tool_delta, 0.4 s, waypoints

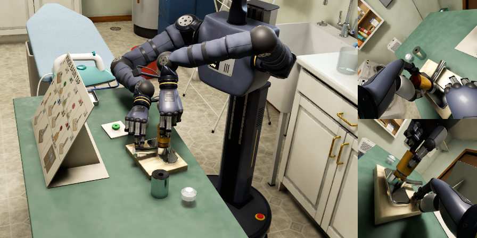R -79 884 1351, -5 85 -52, -7 -52 -85, 0, tips 16 48 121, 24 52 126, 6 51 125, -10 41 63, -21 40 57. L 1 804 1318, 0 100 0, -13 0 99, 39, tips 14 -19 124, 24 -72 125, 6 -73 125, -11 -43 56, -22 -42 51. Camera 919, 3 50 87, 100 -6 0

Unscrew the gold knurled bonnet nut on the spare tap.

R499492515503500501500t500499500i498494498m499493498r500500499l500500500 L503499499500500500486t501492499i499503499m500504499r500500501l501500501
